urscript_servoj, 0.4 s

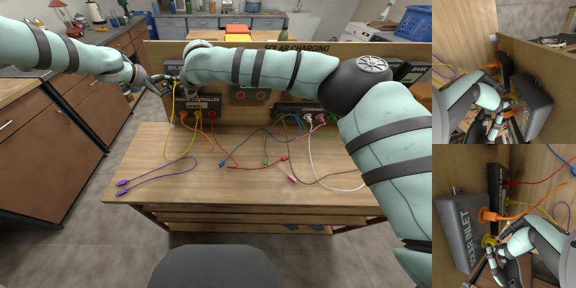R joints 108 27 -81 76 88 -59 -129, 626 131 255, 72 68 -12, -1 -17 -99, 7, tips 13 26 104, 13 53 105, 5 37 59. L joints 131 57 -142 86 -148 -30 104, 650 152 251, 62 -79 -2, 3 0 100, 0, tips 13 -32 104, 13 -50 106, 5 -37 53. Torso joints 242. Base. Head 0 42. Camera 142 3 504, 64 0 -76, 0 -100 0
servoj([1.8780, 0.4679, -1.4075, 1.3206, 1.5436, -1.0221, -2.2523]) # right
rq_move(234) # right
set_thumb([0.013, 0.026, 0.104]) # right
set_index([0.013, 0.053, 0.105]) # right
set_middle([0.005, 0.037, 0.059]) # right
servoj([2.2799, 0.9870, -2.4783, 1.5055, -2.5781, -0.5194, 1.8130]) # left
rq_move(255) # left
set_thumb([0.013, -0.032, 0.104]) # left
set_index([0.013, -0.050, 0.106]) # left
set_middle([0.005, -0.037, 0.053]) # left
set_torso([0.242])
set_base([0.000, 0.000, 0.0000])
set_head([0.0006, 0.7410])

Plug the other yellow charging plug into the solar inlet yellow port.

servoj([1.9230, 0.7118, -1.4215, 1.6818, 1.5570, -1.0957, -2.0917]) # right
rq_move(220) # right
set_thumb([0.013, 0.022, 0.104]) # right
set_index([0.012, 0.056, 0.105]) # right
set_middle([0.005, 0.037, 0.062]) # right
servoj([2.2624, 0.9807, -2.4712, 1.4949, -2.5756, -0.5164, 1.8072]) # left
set_thumb([0.017, -0.053, 0.094]) # left
set_index([0.019, -0.021, 0.091]) # left
set_middle([0.005, -0.037, 0.054]) # left
set_torso([0.246])
set_base([0.000, 0.000, 0.0001])
